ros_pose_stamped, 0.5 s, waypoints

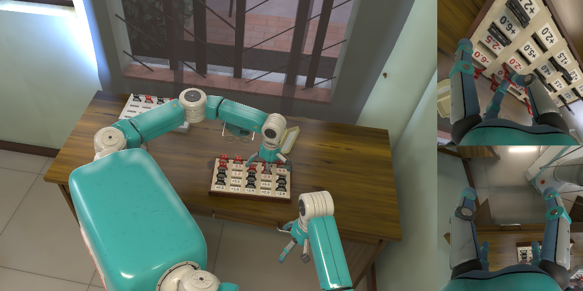R 397 -278 181, 0 0 -100, 0 100 0, 126, tips 0 -73 123, 72 0 123, 0 72 123, -72 0 123. L 555 76 65, 0 0 -100, -63 -78 0, 0, tips 0 6 123, 78 0 121, 0 -7 124, -75 0 122. Base. Camera -80 -592 1197, 35 56 -75, 85 -53 0
right_pose: {position: {x: 0.3970, y: -0.2775, z: 0.1814}, orientation: {x: 0.000, y: -1.000, z: 0.000, w: 0.001}}
right_gripper: {position: 0.1261}
right_thumb: {thumb_x: 0.0000, thumb_y: -0.0726, thumb_z: 0.1232}
right_index: {index_x: 0.0724, index_y: 0.0000, index_z: 0.1233}
right_middle: {middle_x: 0.0000, middle_y: 0.0724, middle_z: 0.1233}
right_ring: {ring_x: -0.0724, ring_y: 0.0000, ring_z: 0.1233}
left_pose: {position: {x: 0.5550, y: 0.0761, z: 0.0648}, orientation: {x: 0.943, y: -0.334, z: -0.001, w: 0.001}}
left_gripper: {position: 0.0000}
left_thumb: {thumb_x: 0.0000, thumb_y: 0.0059, thumb_z: 0.1234}
left_index: {index_x: 0.0778, index_y: 0.0000, index_z: 0.1214}
left_middle: {middle_x: 0.0000, middle_y: -0.0075, middle_z: 0.1236}
left_ring: {ring_x: -0.0754, ring_y: 0.0000, ring_z: 0.1217}
base: {forward: 0.0000, left: 0.0000, turn_left: 0.000}

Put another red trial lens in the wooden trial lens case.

right_index: {index_x: 0.0723, index_y: 0.0000, index_z: 0.1233}
left_pose: {position: {x: 0.5552, y: 0.0754, z: 0.0645}, orientation: {x: 0.943, y: -0.334, z: -0.001, w: 0.001}}
left_gripper: {position: 0.0140}
left_thumb: {thumb_x: 0.0000, thumb_y: 0.0131, thumb_z: 0.1227}
left_index: {index_x: 0.0878, index_y: 0.0000, index_z: 0.1154}
left_middle: {middle_x: 0.0000, middle_y: -0.0140, middle_z: 0.1235}
left_ring: {ring_x: -0.0884, ring_y: 0.0000, ring_z: 0.1147}
base: {forward: -0.0003, left: 0.0000, turn_left: 0.000}
